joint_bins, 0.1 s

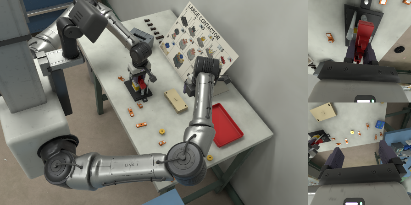R joints 114 34 -96 89 110 -98 56, 547 -168 303, 0 0 -100, 0 -100 0, 94. L joints 102 40 -111 111 94 -75 -21, 485 175 82, 0 1 -100, -100 -2 0, 25. Torso joints 230. Base. Camera 40 -660 1188, 33 49 -81, 89 -45 9

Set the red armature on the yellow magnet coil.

128 128 128 128 128 128 128 255 128 128 128 128 128 128 128 40 128 128 128 128
